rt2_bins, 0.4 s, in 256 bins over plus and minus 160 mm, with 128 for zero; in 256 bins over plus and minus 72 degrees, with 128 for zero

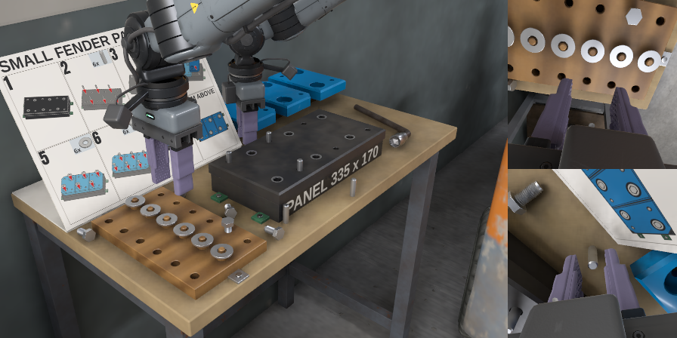R 279 -57 24, 0 0 -100, 86 -50 0, 26. L 130 260 112, 0 0 -100, -100 0 0, 41. Base. Camera -434 688 511, 60 -64 -48, -74 -68 -1

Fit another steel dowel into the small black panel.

0 128 128 122 128 128 128 201 128 128 128 128 128 128 145 128 128 128
